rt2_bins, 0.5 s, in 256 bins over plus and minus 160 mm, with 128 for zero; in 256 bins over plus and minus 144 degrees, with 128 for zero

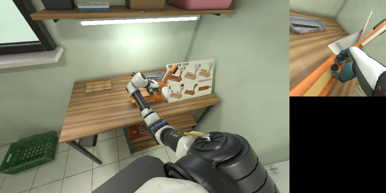R 518 -430 890, 1 -14 -99, 6 -99 14, 29, tips 14 24 124, 24 69 125, 6 69 125, -10 43 56, -22 41 51. Base. Head -34 45. Camera 77 -49 1449, 56 -39 -73, -56 -83 2

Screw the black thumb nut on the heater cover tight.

0 127 127 127 128 128 178 173 128 128 128 128 128 128 128 128 128 129 125 134 128 126 133 128 128 128 128 128
